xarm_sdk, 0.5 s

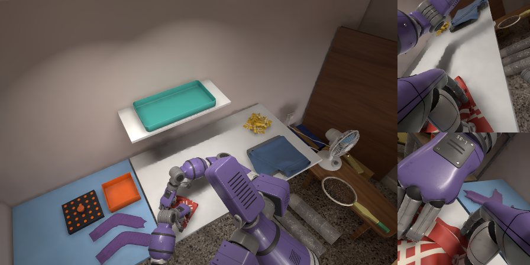R 544 55 27, 1 0 -100, 6 100 0, 38, tips 15 21 124, 21 73 125, 4 73 126, -13 73 122. L 439 63 28, 1 0 -100, 3 100 0, 38, tips 15 -20 124, 21 -73 125, 4 -73 125, -12 -74 121. Base. Camera 45 470 1329, 38 -56 -74, -85 -53 -3
right.set_servo_cartesian([544.0, 54.8, 27.0, 179.9, 0.5, 176.6])
right.set_gripper_position(335)
right.move_thumb(15.4, 20.5, 124.1)
right.move_index(20.8, 73.4, 124.9)
right.move_middle(4.1, 73.3, 125.6)
right.move_ring(-12.5, 73.4, 121.7)
left.set_servo_cartesian([439.4, 63.2, 27.5, 179.8, 0.6, 178.4])
left.set_gripper_position(339)
left.move_thumb(15.0, -20.1, 124.2)
left.move_index(21.1, -73.4, 125.3)
left.move_middle(3.8, -73.4, 125.4)
left.move_ring(-12.5, -73.9, 121.5)
base.move(0.0, 0.0, 0.0)

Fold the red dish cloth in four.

right.set_servo_cartesian([543.7, 64.2, 26.9, 179.9, 0.5, 176.5])
right.set_gripper_position(334)
right.move_thumb(15.4, 20.1, 124.1)
right.move_index(21.2, 73.6, 125.2)
right.move_middle(4.2, 73.6, 125.2)
right.move_ring(-12.2, 73.3, 121.3)
left.set_servo_cartesian([438.8, 73.3, 27.5, 179.8, 0.5, 178.4])
left.set_gripper_position(337)
left.move_thumb(14.8, -19.9, 124.2)
left.move_index(21.1, -73.2, 125.2)
left.move_middle(3.8, -73.3, 125.4)
left.move_ring(-12.5, -74.0, 121.1)
base.move(-0.1, -0.1, 0.0)
